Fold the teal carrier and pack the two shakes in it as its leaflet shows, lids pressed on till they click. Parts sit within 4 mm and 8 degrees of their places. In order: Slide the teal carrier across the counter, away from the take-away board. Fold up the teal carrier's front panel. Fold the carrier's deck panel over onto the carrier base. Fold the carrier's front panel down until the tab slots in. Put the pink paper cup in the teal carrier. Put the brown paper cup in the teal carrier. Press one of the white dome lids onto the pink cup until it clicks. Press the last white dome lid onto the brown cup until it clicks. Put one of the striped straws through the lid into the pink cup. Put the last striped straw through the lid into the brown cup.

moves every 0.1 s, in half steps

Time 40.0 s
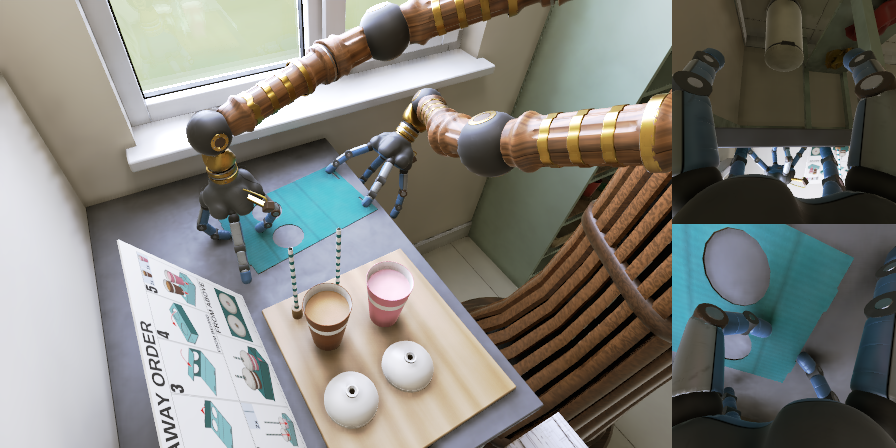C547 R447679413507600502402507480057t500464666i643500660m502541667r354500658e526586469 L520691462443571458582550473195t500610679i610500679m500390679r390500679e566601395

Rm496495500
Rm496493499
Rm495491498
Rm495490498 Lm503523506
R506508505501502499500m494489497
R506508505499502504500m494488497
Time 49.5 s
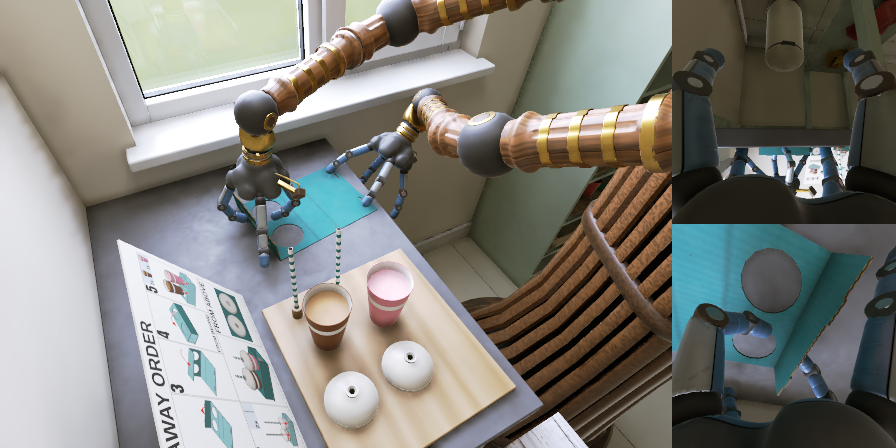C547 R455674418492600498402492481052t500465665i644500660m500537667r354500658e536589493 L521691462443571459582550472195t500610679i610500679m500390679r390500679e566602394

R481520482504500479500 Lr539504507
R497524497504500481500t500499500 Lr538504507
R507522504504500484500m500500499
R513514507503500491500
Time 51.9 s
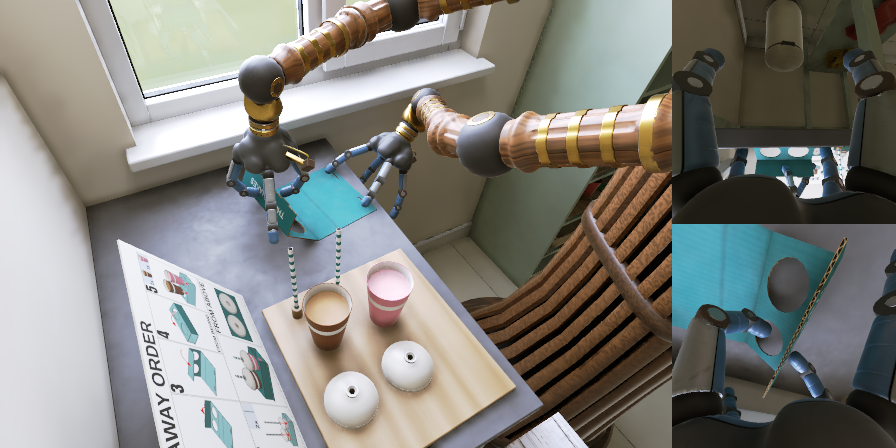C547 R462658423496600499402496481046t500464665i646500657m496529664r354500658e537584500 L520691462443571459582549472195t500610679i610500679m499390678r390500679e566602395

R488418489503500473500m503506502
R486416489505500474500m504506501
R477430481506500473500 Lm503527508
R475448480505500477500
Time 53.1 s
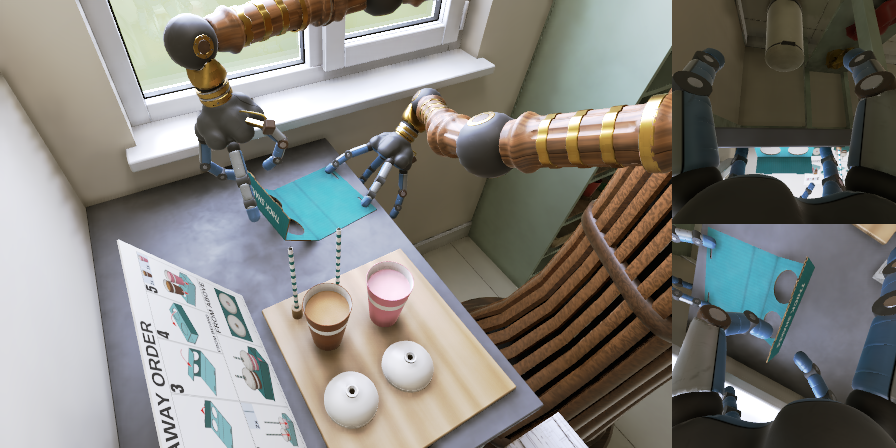C547 R457638419521598504404521482047t500469666i641500662m500535668r359500662e523568482 L520691462443571459582550472195t500610679i610500679m500390679r390500679e566602394

Rt500547503i420504533m500502521r580503533 Lm504527506
Rt500553493i408505524m499496519r592503525
Rt500540487i424503508r577503508
Rt500519490r545501499
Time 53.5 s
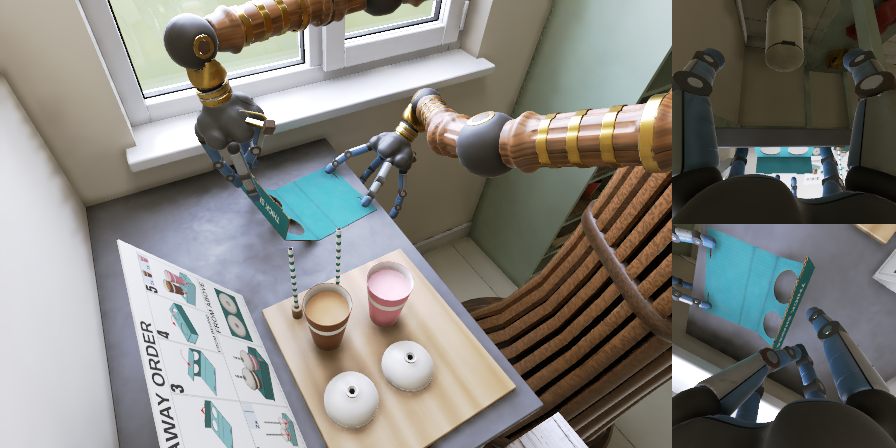C547 R457638419521598504404521482000t500525663i546505691m499536690r455503692e523568482 L520691462443571459582550472195t500610679i610500679m500390679r390500679e566602394

Rt500504498
Rt500502499i492500499r508500499 Lr538505508
Rt500502499m500497499
R498504496501494499500t500504496 L500526492
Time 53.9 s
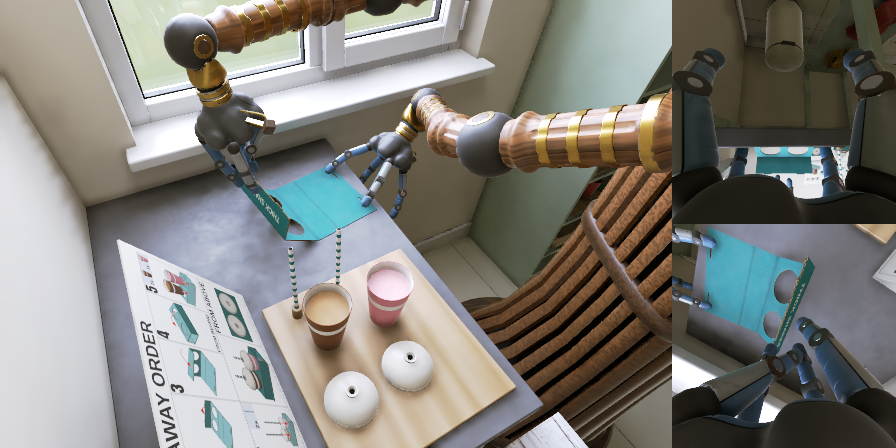C547 R457638419521598504404521481000t500526662i533505690m499535690r467504690e523568482 L520691462443571459582550472195t500610679i610500679m500390679r390500679e566602395

R494510492501488499500t500505496 L500524492
R491518486500480497500 L500522494m503526507
R489524479501472496500e484490455 L500520494
R488528478504468496500e484492444 L500518494
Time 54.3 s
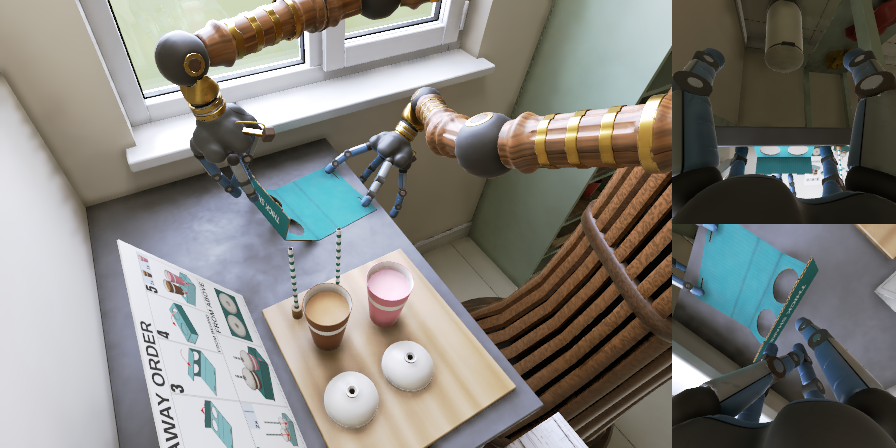C547 R454643416523597509410524465000t500527661i533505690m499535690r468504690e521567475 L520690462444572459583549473195t500610679i610500679m501391679r391501679e565602394

R487528476504466496500t500502498e485500437 L501518493
R488538478503466494500e490506435 L501518496
R491548480503470494500e491510434 L503518497m501524506r535503507
R498564490507482493500m500497499 L503518497m500523506r534502507
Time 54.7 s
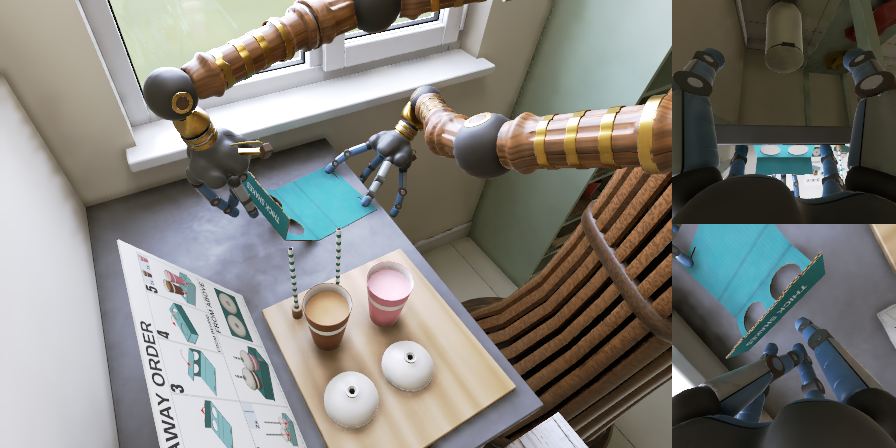C547 R452652412525595517422530445000t500527661i533505690m499535690r468504690e519568461 L520690462444572459583549473195t500610679i610500679m502392680r393502680e564601393

R507576501508494491500
R523562513511498488500m500498500 Lr533501507
R538536524512500487500 Lm499522506
R545512528510500487500 Lm499521506r532501507
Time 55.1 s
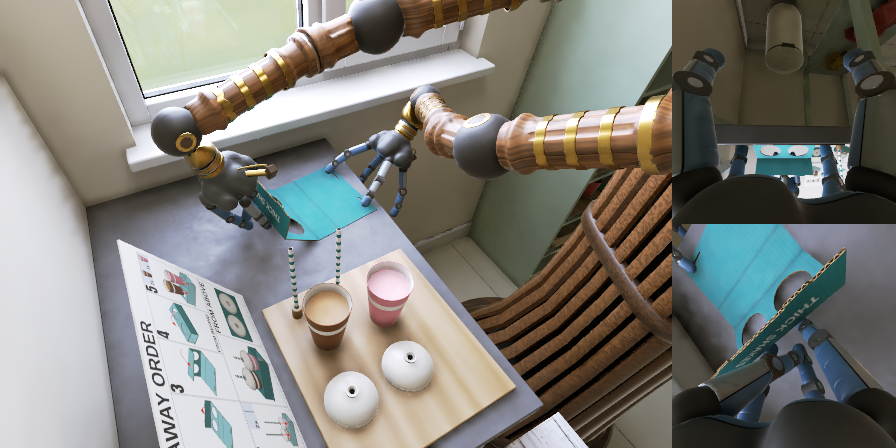C547 R458664416534591524426542447000t500527661i533505690m499536691r468504690e520574452 L520690462445573460583548473195t500610679i610500679m502392680r393502680e564601393

R546496533508500488500r498500500 Lr532500507
R545490531507500493500m500496499r498499500 Lm499521506r531500507
R542488528505500494500e506498544 Lm499521506
R542484526504500493500i499500500r500499500e506488544 Lr531500506
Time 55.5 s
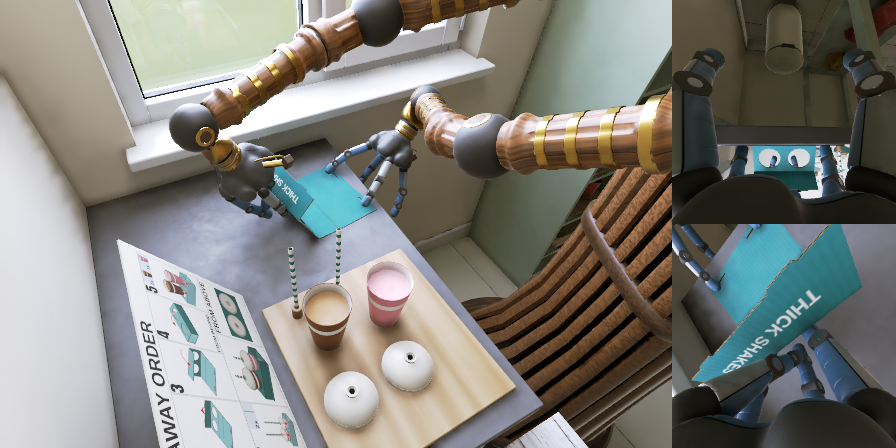C547 R467661424539588529429548449000t500527661i532505690m499536690r467504690e521575463 L520690462445573460583548473195t500610679i610500679m501391679r392501680e564601393

R542482526r501498500e500478547 Lm499521505r531500506
R542484528e502472554 Lr530500506
R541482530i500500499e504470554 Lm498520505
R541482530499502501500e509466561
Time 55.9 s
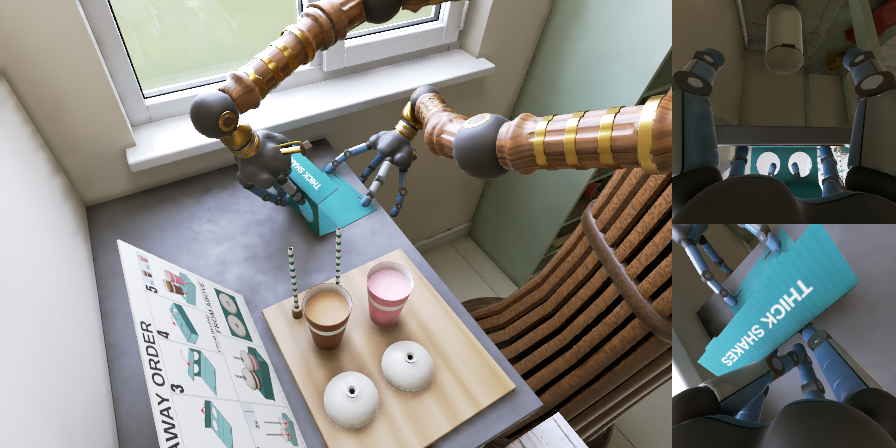C547 R476658430539587529429549449000t500527661i531506689m499536690r468504690e522569476 L520690462445573460583548473195t500610679i610500679m500392679r392501679e564601393

R542482528496502504500i502499500m500498499r501498499e512464566 Lr529500506
R542482528493502507500i501499500e521474574
R542484528490502510500i499499500r500497500e529486580 Lm499519505
R542488528489500512500i499499500m500499500r500497500 Lr529500507
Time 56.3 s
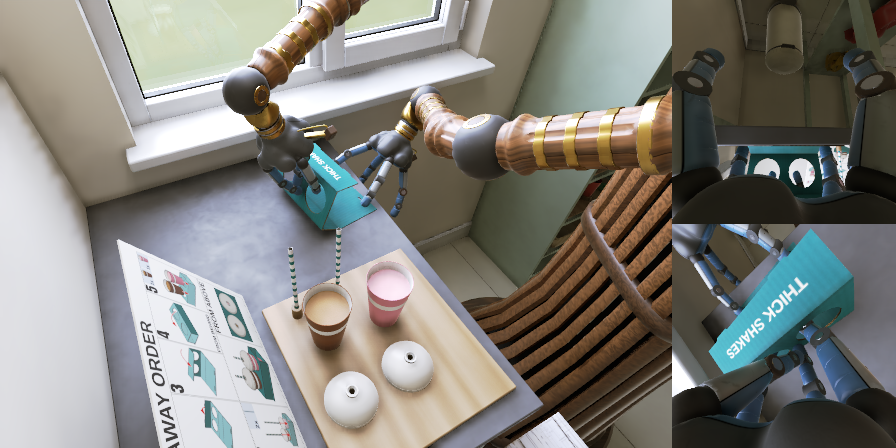C547 R485655436532592524426540446000t500528660i532505689m499537690r468504689e527563494 L520690462445573460583548473195t500610679i610500679m500391679r392500679e564602393

R539488526489500512500m501496499r499497500
R536492523489502512500i501500500m501492499r500498500 Lm499518505r528500507
R530496520489502512500t500501499r501499500
R523502516490500513500t500502499m501490499r500501500
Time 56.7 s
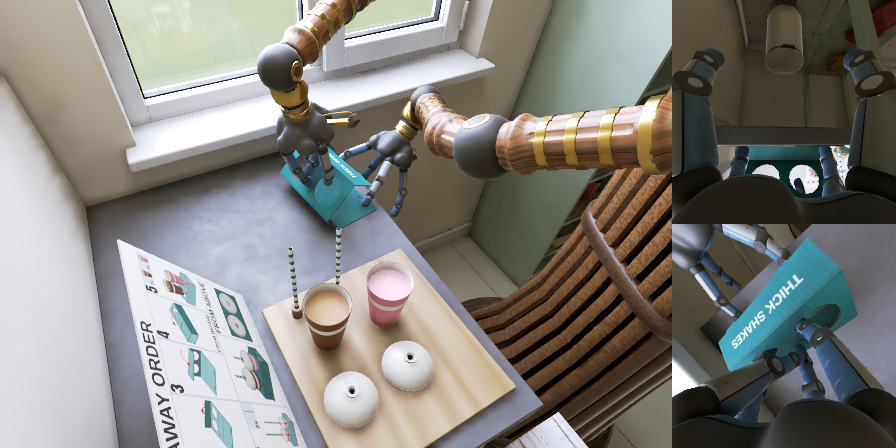C547 R492653441522596516422527444000t500528660i532505689m499538691r469502689e536563510 L520690462445573460583548473195t500610679i610500679m499391679r391500679e564602393

R519504512490500513500r500502500 Lm500518505r528500507
R517506511489500512500m501490498
R516508509489500512500t500501498m501491498e541524541 Lm500517505
R516508509490500513500t500501499e544530538 Lm501517505
